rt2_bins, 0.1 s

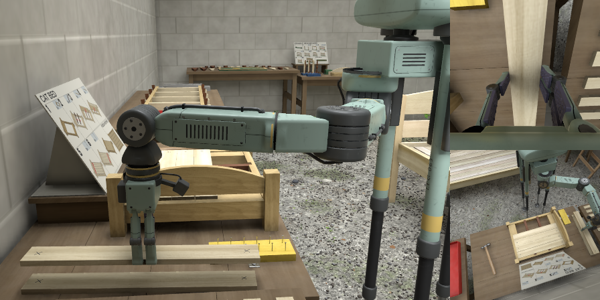R 763 270 82, 0 0 -100, 6 100 0, 56. Base. Camera 670 1048 489, -8 -96 -26, -100 8 -1

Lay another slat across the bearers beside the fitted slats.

0 122 128 146 128 128 128 160 128 128 128
